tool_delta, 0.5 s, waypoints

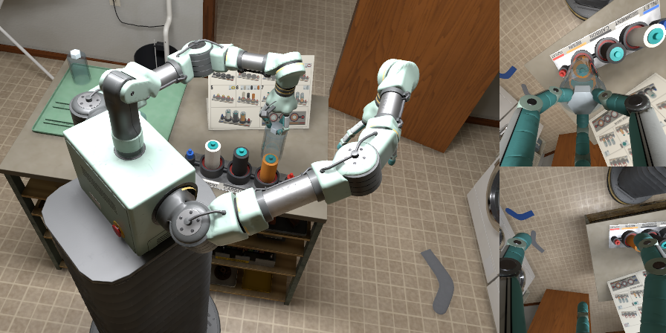R 417 886 826, 0 100 0, -68 0 74, 142, tips 0 -82 147, 71 41 147, -71 41 147. L 184 1011 991, 0 100 0, -99 0 15, 29, tips 0 22 146, 19 -12 146, -20 -11 146. Base. Camera 1321, 7 78 63, 100 -9 0

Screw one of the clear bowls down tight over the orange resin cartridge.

R500500500 L499499555500500500486t500472484i467520476m536522472 B500500500
